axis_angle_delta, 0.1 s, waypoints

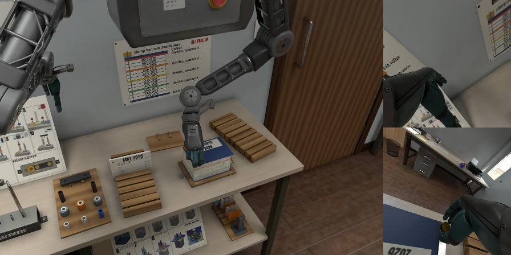R 3 -53 113, 2 2 -100, -96 28 -1, 29, tips 16 25 124, 24 69 125, 6 69 125, -10 40 66. L 284 347 295, 0 0 -100, -100 0 0, 96, tips 15 12 123, 21 -106 124, 4 -106 125, -13 -107 122. Base. Camera -777 295 915, 73 -31 -61, -39 -92 0

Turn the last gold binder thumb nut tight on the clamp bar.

right position: 0.0 0.1 0.0; rotation: 0.00 0.00 1.00 41.1; gripper: 2.8; thumb: -0.1 0.1 0.0; index: 0.0 -0.1 0.0; middle: 0.0 -0.2 0.0; ring: 0.0 0.0 -0.1
left position: 0.0 0.0 0.0
base: 0.0 0.0 0.0
